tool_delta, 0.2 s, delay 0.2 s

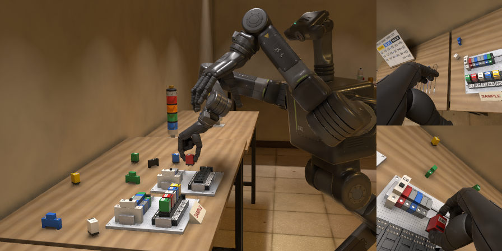R -6 411 1428, -1 100 0, -95 -1 31, 13, tips 15 26 124, 15 64 125, 7 45 62, -10 43 56, -22 41 51. L 71 165 1060, 0 100 0, 97 0 24, 96, tips 15 12 123, 21 -106 124, 4 -106 125, -13 -107 122, -28 -104 102. Base. Camera 502, -1 20 98, 100 3 0

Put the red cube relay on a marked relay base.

R553444500501500488487t501515496i502486496m500500500r500500500l501499501 L499500500 B500500500
